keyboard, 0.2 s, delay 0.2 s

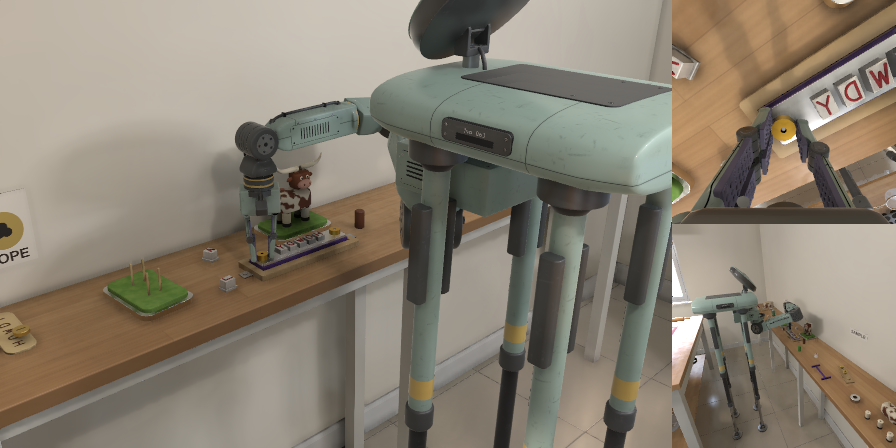R -163 646 1358, 0 100 0, 99 0 15, 25. Base. Camera 1554, 0 40 92, 100 0 0

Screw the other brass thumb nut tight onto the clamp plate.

> e9 x5
